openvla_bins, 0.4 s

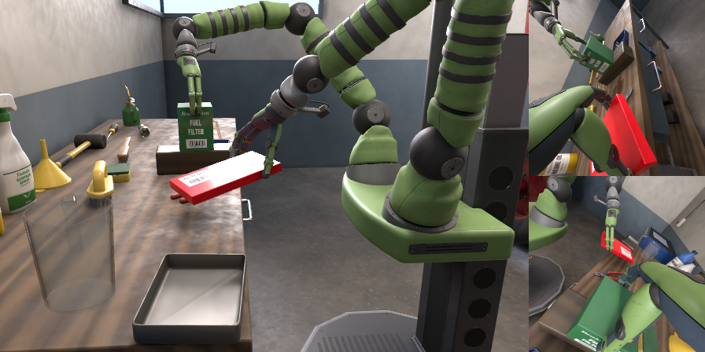R -207 -200 1302, 0 96 29, 20 28 -94, 95, tips 16 -11 146, 23 99 144, 6 99 144. L -31 -23 1003, -37 93 7, 52 27 -81, 118, tips 15 27 141, 23 -114 141, 6 -115 141. Camera 374, 0 -96 -29

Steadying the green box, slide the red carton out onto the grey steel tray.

128 128 128 128 128 128 173 128 128 128 128 128 128 128 128 128 121 151 56 128 99 119 242 128 128 128 128 128 128 128 128 128
